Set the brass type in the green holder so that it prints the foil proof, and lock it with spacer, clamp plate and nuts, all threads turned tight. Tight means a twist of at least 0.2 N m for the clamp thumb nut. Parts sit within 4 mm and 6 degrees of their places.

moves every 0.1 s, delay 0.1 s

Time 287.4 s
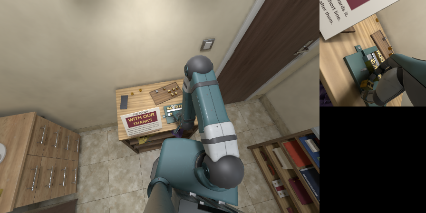C564 R537727334520598506458503591019t515523624i516571625m506544571e538590329 E514563

R504498501496529518500m500500503
R504499500498528518500
R504500499499528518500
R504502498501528519500
R504503498504528519500
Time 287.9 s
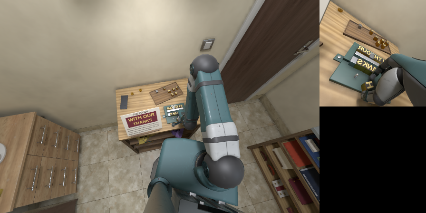C564 R537727334486599499509502600020t515523624i516571625m507543574e543589329 E514563

R503503498506526519500
R503503497507523519500
R503503497507519516500
R502503498506514512500
R501502499504507507500
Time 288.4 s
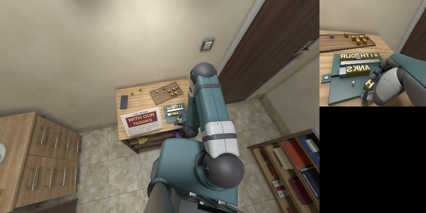C564 R538728333460590519546502589020t515523624i516571625m507543574e546601332 E514563

R501501499
hold
hold
R501500500500500500500t500505500i500496500
hold
R501499500
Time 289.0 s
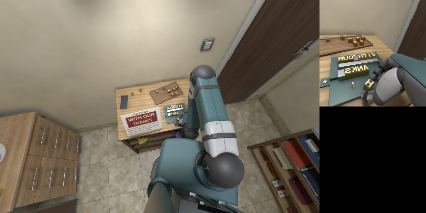C564 R538728333456586525551502586020t515523624i516571625m507543574e547605332 E514563

Rt499504500i499496500
Rt499504500i499496500
Rt500504500i500496500
Rt500504500i500495500
R500501500500499499500t501502499i501497499
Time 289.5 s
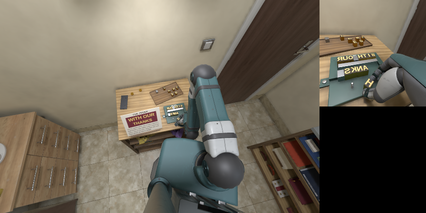C564 R538728333456586525552502586010t515529624i515565625m507543574e547604332 E514563

R499501501497494494500t501506498i501493498m500500497
R499501502494488489500t501508497i501492497
R498501502493483485500m500500497
R497500502493480484500t500509498i501492498m500500497
R497500502494478483500m500500497
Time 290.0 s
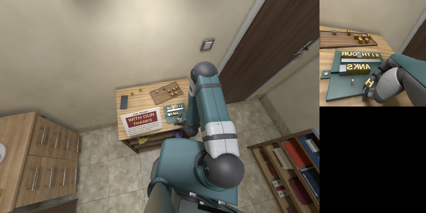C564 R538729333464592515541501591008t516530624i515563625m507543572e546599332 E514563

R497501502496476483500m500500497
R496501501498476483500t499508498m500500497
R496501501499476484500
R497501500500477485500m500500497
R497501500501479486500
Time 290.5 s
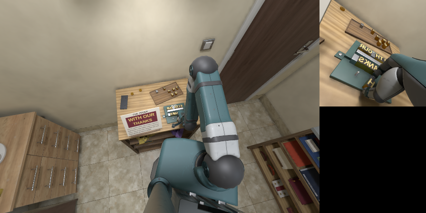C564 R538729333494600498497501600008t515531624i515563625m507544567e543591330 E514563

R498501500502482489500m500500497
R499501500502486491500
R499501499501492495500
Rm500501499
hold
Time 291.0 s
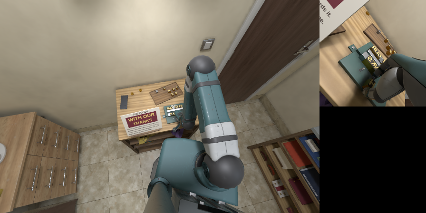C564 R538729334513599502468502595008t515531624i515564625m507544564e540590329 E514563

hold
R500495500
R501489501
R503483506501501500500
R505480514501501499500
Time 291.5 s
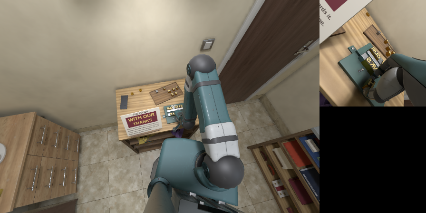C564 R538727333514599502468502595008t514531624i515564625m507545563e540588329 E514563

R508487521500500498500
R509496526500500498500
R508504524501500498500
R507509518501500498500
R504514509
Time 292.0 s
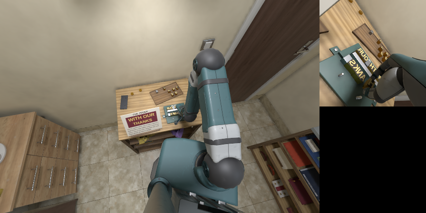C564 R541722344516599503469502595008t514531624i515564625m507545563e544581327 E514563

R501515502
R497511500500500501500t502508498
R494506499
R494503498500500501500
R495501498500500501500
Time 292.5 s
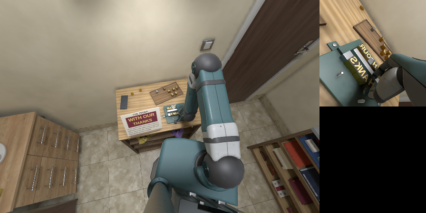C564 R541728346516599503469502595008t515531624i515564625m507545563e544587329 E514563

hold
hold
hold
R499500500t501504499i501496499
Rt501500500i500499500
Rt500498500i500502500
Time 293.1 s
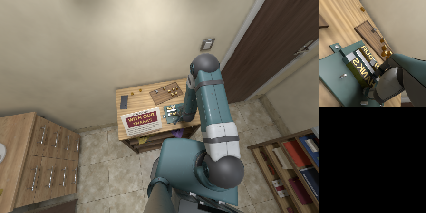C564 R540729346516599503469502595009t515531624i515564625m507545563e543588329 E514563

Rt500497500i500504500
R500496499i500503500
R501490499
R500482501t501498500i500501500m500499505
R498477507m500500506
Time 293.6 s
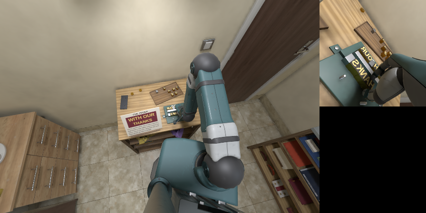C564 R540727346516599503469502595014t514527624i515567625m507545563e543586329 E514563

R492482523498501502500i500501500m500500506
R487490541497502503500m499500503
R483496554497503503500m499500502
R481499561497503504500m500500502
R480503560497503504500m500500502
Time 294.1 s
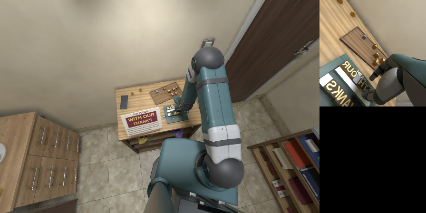C564 R535720361512599500471504596015t515526624i515568625m506544570e541578325 E514563

R481505557498504504500m500500502
R484506550499503503500m500500502
R486507541499503502500m500500502
R489506531499502502500m500500502
R493504521
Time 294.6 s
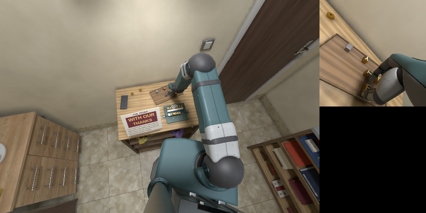C564 R525722389506600494477507597015t515526624i515568625m506544573e538588328 E514563

R497502511500501501500
R499501503
hold
hold
R500502504t500501500i500499500
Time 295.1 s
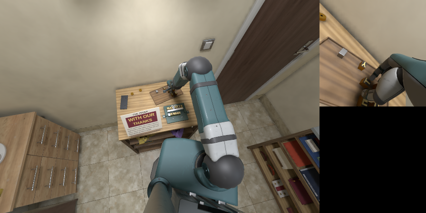C564 R523723395505600493478508597015t515526624i515568625m506544574e538591329 E514563

R499504508t500505499i500495499m500500499
R499508508t500501500i500499500m500500501
R499510506t500504499i500496499m500500499
R500510504t500499500i500501500m500500501
R500510502t500503499i500496499m500500499
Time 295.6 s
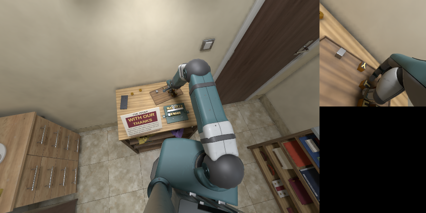C564 R523726398505600493478508597012t515528624i515566625m506543574e538596330 E514563

R500508501t500506499i501493499m500500497
R500506500
Rm500500497
Rt500505499i500496499m500500497
Rm500500497
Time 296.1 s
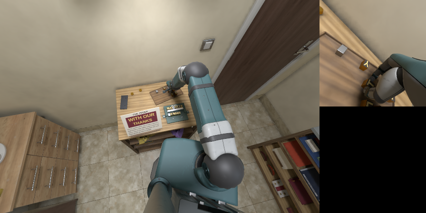C564 R523730399505600494478507597005t515532623i516561624m507543570e537599331 E514563

Rm500500497
Rm500500497
Rt501505499i501496499m500500497
Ri501495499m500500497
R500495500
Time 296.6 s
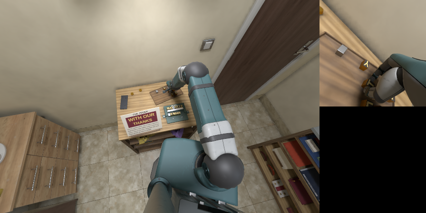C564 R522730399505600494478507597004t515533623i516560624m507544566e537599331 E514563

R500488499m500501498
R501478498t500506499
R502471492i500494498
R506474475501500500500
R510483456
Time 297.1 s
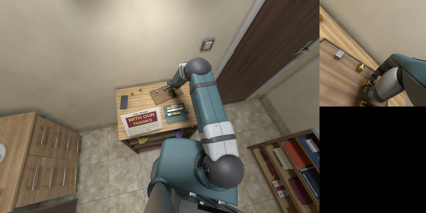C564 R523724398505600494478507597004t515533623i516561625m507545563e538591329 E514563

R513491443500501500500
R513496438500501500500
R514500436501501500500
R514503437
R514506437500501500500
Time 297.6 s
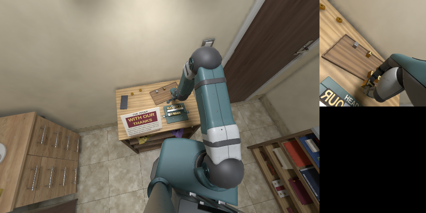C564 R529717368505600496479505598004t515533624i516560624m507545563e540577325 E514563

R514507439500502500500
R513508444
R510510452500501500500
R507517468
R504522483
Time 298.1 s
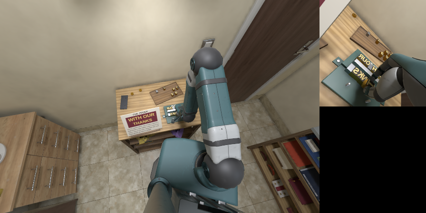C564 R536721338504600497481503598004t515533624i516560624m507545563e541580326 E514563

R502519494
R500512499500501501500
R501506500499507504500
R502503500499514508500
R502503500499519512500
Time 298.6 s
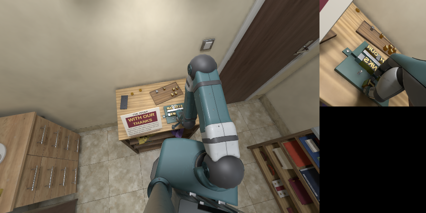C564 R537728334502600497485503599004t515534624i516560624m507545563e541589329 E514563

R503502499500521514500
R504502499501522514500t503507498i501494499
R504502499502522515500
R503502498503521515500
R503503498505520515500
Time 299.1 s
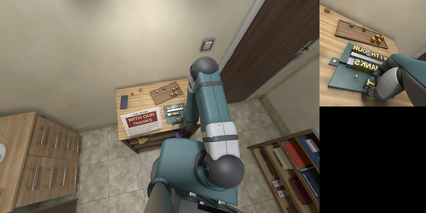C564 R537729334480598500518503598004t515534623i516560624m507545563e544593331 E514563

R503503498506518514500
R502502498506516514500
R501502498506513512500
R501502499505510509500
R501502499503506506500
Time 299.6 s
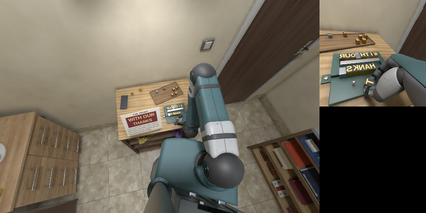C564 R537729333457588521549503587004t516534623i516561625m507545563e546603332 E514563

R500501500
hold
hold
Rt500505499i501495499
R500500500t500502500i500498500
R500499500t500499500i500501500
